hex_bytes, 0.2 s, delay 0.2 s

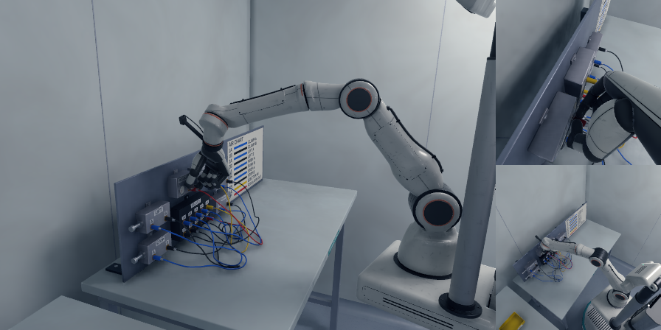R -187 422 1230, -49 87 -11, 36 32 87, 0, tips 26 52 154, 26 79 157, 10 64 89, -14 61 79, -31 59 72. Base. Camera 1471, 0 26 97, 100 -1 0

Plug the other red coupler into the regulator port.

7E88037FB800800800FFF800800800800800800800800800800800800800800800800800800
